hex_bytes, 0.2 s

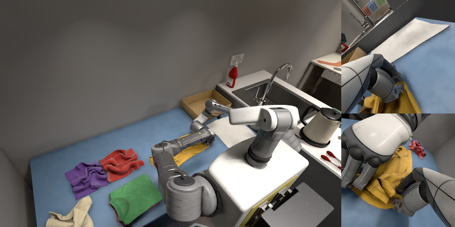R 253 1064 1020, -3 100 -2, -83 -3 -55, 3, tips 18 45 131, 24 62 133, 6 65 133, -11 64 131. L 318 1066 922, 4 100 2, -83 4 -55, 0, tips 18 -47 130, 24 -63 134, 6 -65 134, -11 -62 132. Base. Camera 1081, 4 66 75, 100 -5 0

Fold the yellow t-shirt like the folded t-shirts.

7F581C80C800800800FFF7FF81680480080080080080080080080080080481B7F4800800800FFF8007F38007FB818803800800800800800800800800800
